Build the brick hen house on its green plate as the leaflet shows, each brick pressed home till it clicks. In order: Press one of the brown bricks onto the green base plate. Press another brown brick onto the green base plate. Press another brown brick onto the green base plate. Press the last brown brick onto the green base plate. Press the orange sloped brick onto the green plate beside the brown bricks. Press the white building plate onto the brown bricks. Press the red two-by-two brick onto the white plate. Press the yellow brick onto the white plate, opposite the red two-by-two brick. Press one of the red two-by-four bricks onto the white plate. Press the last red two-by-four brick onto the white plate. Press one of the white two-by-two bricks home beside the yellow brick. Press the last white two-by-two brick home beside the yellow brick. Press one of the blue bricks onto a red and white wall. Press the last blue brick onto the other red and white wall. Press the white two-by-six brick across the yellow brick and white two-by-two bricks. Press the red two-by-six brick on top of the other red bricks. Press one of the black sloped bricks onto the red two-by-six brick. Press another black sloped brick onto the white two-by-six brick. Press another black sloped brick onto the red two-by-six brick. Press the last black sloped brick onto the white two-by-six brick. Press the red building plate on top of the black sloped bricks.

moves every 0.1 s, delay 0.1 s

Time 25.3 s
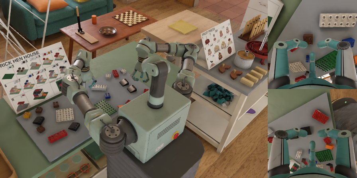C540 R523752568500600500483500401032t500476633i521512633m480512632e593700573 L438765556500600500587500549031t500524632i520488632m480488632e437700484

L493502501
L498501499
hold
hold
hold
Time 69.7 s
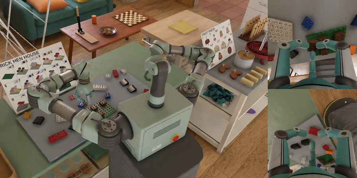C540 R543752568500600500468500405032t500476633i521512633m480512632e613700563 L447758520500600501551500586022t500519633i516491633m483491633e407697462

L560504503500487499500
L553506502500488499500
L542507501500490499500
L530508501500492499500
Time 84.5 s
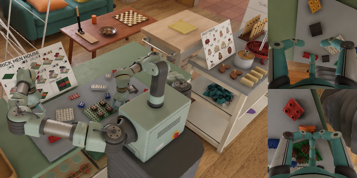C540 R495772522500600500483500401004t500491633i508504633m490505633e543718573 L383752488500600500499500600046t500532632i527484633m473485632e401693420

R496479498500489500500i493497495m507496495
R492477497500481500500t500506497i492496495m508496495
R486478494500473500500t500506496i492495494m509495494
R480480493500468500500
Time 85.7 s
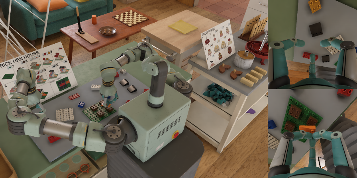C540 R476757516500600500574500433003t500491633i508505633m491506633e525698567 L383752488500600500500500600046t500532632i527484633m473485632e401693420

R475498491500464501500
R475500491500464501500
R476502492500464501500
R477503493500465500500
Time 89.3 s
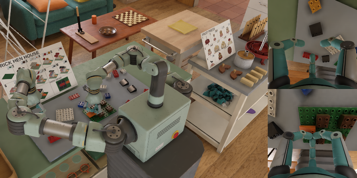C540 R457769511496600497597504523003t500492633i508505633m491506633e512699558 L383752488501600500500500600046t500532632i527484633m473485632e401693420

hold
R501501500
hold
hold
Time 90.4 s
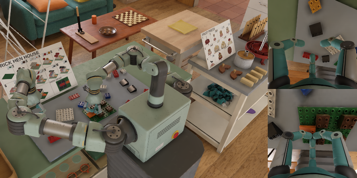C540 R457769511496600497597505523007t500489633i510506633m489507633e512699558 L383752488501600500499500600046t500532632i527484633m473485632e401693420

R494483494m499500500
R487485489
R487489489
Rt500500499
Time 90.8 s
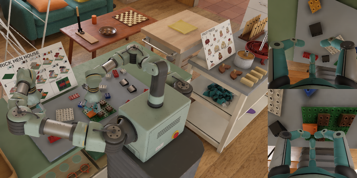C540 R455765509496600497597505523014t500485633i513507633m487508633e510697556 L384752488500600500500500600046t500532632i527484633m473485632e401693420

hold
hold
hold
hold
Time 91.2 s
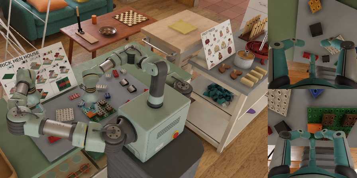C540 R453763508496600497597505523014t500485632i513507633m487508633e509696555 L383752488501600500499500600046t500532632i527484633m473485632e401693420

R501499499t500505504i492495501m508495501
Rt500512504
Rt500513502i492495501m508495501
Rt500516498i491495501m508495501
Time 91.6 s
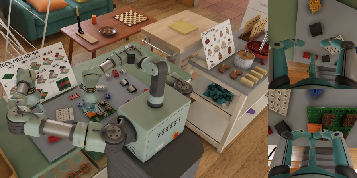C540 R453763508496600497597505523000t500492636i507504635m493504635e508696554 L383752488501600500500500600046t500532632i527484633m473485632e401693420

Rt500513496i491495500m508495500
Rt500512496i492495500m508494500
Rt500510495i492494499m508494499
Rt500510495
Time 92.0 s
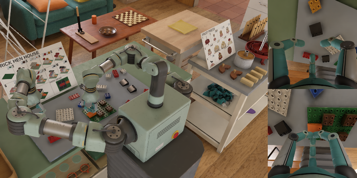C540 R453764508496600497597505523000t500496641i506505640m494505640e508696555 L383752488500600500499500600046t500532632i527484633m473485632e401693420

Rt500510495
Rt500508497
Rt500507497
hold
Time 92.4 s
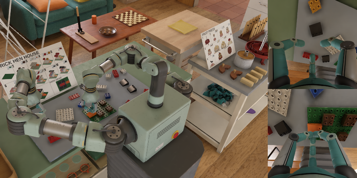C540 R453764508496600497597505523000t500495643i506505643m494505643e508696555 L383752488501600500500500600046t500532632i527484633m473485632e401693420

hold
R502507500
R501515500
R502519500
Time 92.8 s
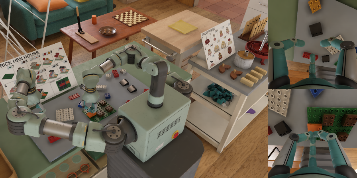C540 R453765508496600497597505523000t500495644i506505643m494505643e508696555 L383752488500600500500500600046t500532632i527484633m473485632e401693420

R501516500
R502512500
R502513500i492494495
R502514501i489491493
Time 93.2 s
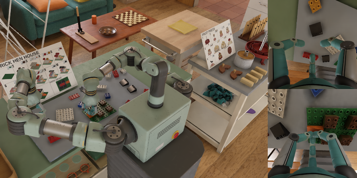C540 R452769508495600498597505523000t500495644i506504642m494504643e508700554 L384752488500600500499500600046t500532632i527484633m473485632e401693420

R502514501i491493495m511493494
R503513501m513492493
R503512501
R502508501
R502504501m511494494
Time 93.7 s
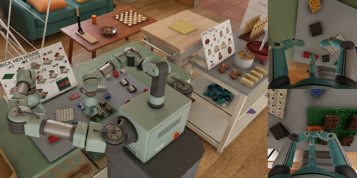C540 R452769507495600498597505523000t500493645i505502642m494502642e508700554 L384752488500600500499500600046t500532632i527484633m473485632e401693420

R502500500i493497497
R502496500
R503492501
R504487501
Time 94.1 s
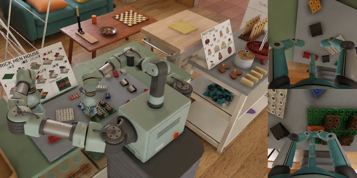C540 R452769507496600498597504523000t500493645i506503643m494503643e508699554 L383752488501600500500500600046t500532632i527484633m473485632e401693420

R503485501
R502486500
hold
L501499500
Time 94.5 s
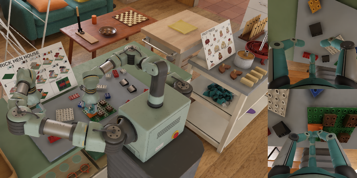C540 R453765508496600498597505523000t500494644i506504644m494504644e508696554 L384752488500600500500500600046t500532632i527484633m473485632e401693420

R502498500
hold
hold
hold
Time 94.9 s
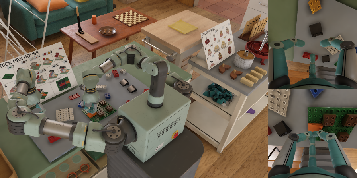C540 R453764508496600497597505523000t500494644i506504644m494504644e508696555 L383752488500600500500500600046t500532632i527484633m473485632e401693420

hold
R503492501t500494493i512507491m490505491 L505495503
R506484504500499500500t500484489i517510492m484509490 L510493508
R515476512500498500500t500486490 L519493516
R525473520500496500500t500487496i508504496m490506496 L526497523
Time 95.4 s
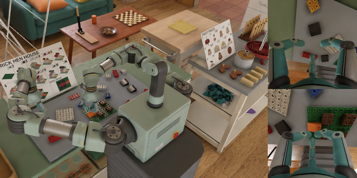C540 R454760509496600497597505524024t500482635i519511636m483510634e510693556 L386751491500600500499500600046t500532632i527484633m473485632e401692422

R537474530500495499500t500495498i502501497 L534503530500500501500
R545476537501494499500t500497499 L538510535
R550480542501494499500t500498500e554488530 L540518536
R553484544501494499500t500499500 L537524534501500500500e506521534
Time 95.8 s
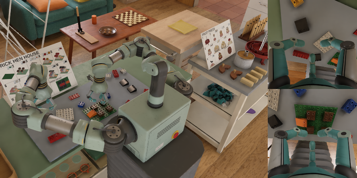C540 R468752521496600498595504530032t500476633i521512633m479512632e525687565 L397754502500600500499500600046t500532632i527484633m473485632e402694432

R554487544500494499500 L532530528e506525531
R554490544500494499500t500500499 L524532521e505527523
R554492544501494498500 L516529513
R554494544501494498500 L509523507
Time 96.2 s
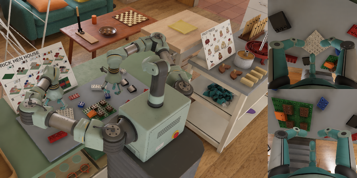C540 R484749535497600498593504536032t500476633i521512633m479512632e542685572 L406764510500600500499500600046t500532632i527484633m473485632e404700439

R554497544501494498500 L504515503
R554498544501494499500 L502509500
R553500544501494499500 L501503499
R552501543501494499500
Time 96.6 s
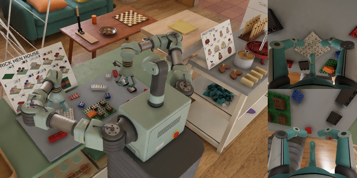C540 R505748553498600499590502544032t500476633i521512633m479512632e572685576 L408769512500600500499500600046t500532632i527484633m473485632e404705441

R549504540501494499500
R543505535501495499500
R533507527501495499500
R524507519501496499500
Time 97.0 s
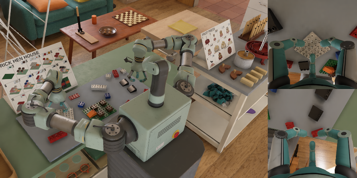C540 R521750566499600499587501550032t500476633i521512633m479512632e591687574 L408769512500600500499500600046t500532632i527484633m473485632e404705441

R514507511
R507505505
hold
hold
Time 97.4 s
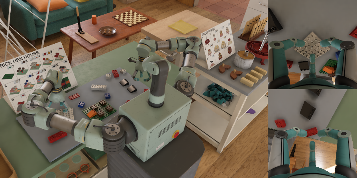C540 R524752569500600500585500552032t500476633i521512633m479512632e595689573 L408769512500600500499500600046t500532632i527484633m473485632e404705441

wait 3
L500499498
R499498498 L499499498
hold
L499499498
